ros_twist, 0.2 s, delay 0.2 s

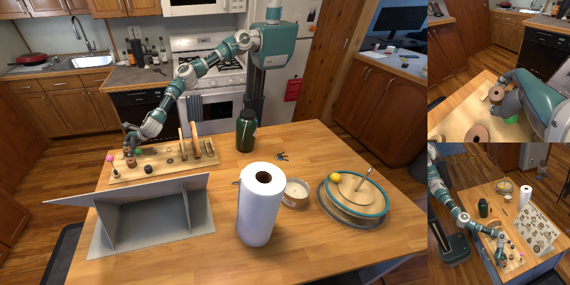R 324 -826 36, 20 -54 -82, -93 -36 0, 46, tips 15 15 124, 24 77 125, 6 76 126, -10 40 66, -21 39 59. Base. Camera 1121 -534 667, -76 14 -64, 21 98 -4

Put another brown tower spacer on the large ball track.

twist: {linear: {x: 0.000, y: 0.000, z: 0.000}, angular: {x: 0.00, y: 0.00, z: 0.00}}
gripper: {position: 0.033}
thumb: {thumb_x: 0.000, thumb_y: 0.011, thumb_z: 0.000}
index: {index_x: 0.000, index_y: -0.015, index_z: 0.000}
middle: {middle_x: 0.000, middle_y: -0.015, middle_z: 0.000}
ring: {ring_x: 0.000, ring_y: 0.000, ring_z: 0.000}
little: {little_x: 0.000, little_y: 0.000, little_z: 0.000}
cmd_vel: {linear: {x: 0.000, y: 0.000}, angular: {z: 0.00}}
